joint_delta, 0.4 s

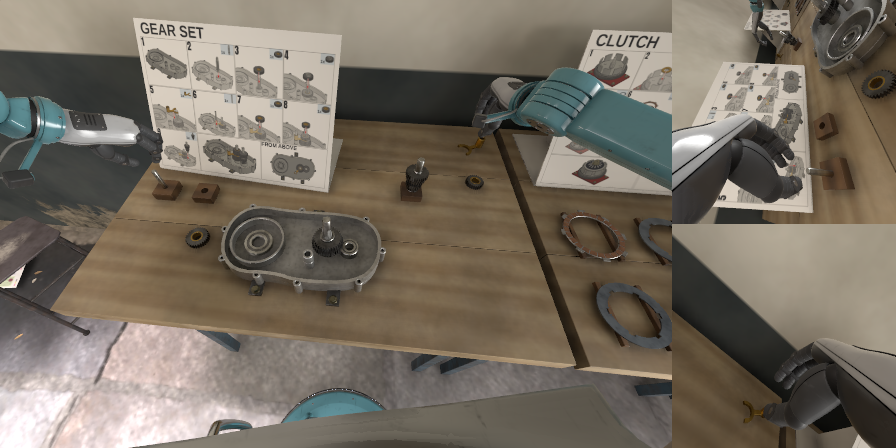R joints 70 61 -64 101 26 -60 66, 638 -380 120, 35 -10 -93, 90 -25 36, 32, tips 15 23 125, 24 70 125, 6 70 125. L joints 72 56 -57 80 98 -57 -65, 620 325 105, 37 6 -93, -33 94 -7, 23, tips 15 -28 125, 23 -65 125, 6 -66 125. Torso joints 255. Base. Head -6 55. Camera 161 -8 478, 57 -6 -82, -11 -99 0

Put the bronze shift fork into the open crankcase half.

R470443498340411538612501t500500500i500501501m500500501 L500501500501501500500501t500500500i500500500m500500500 B500500500 E501500
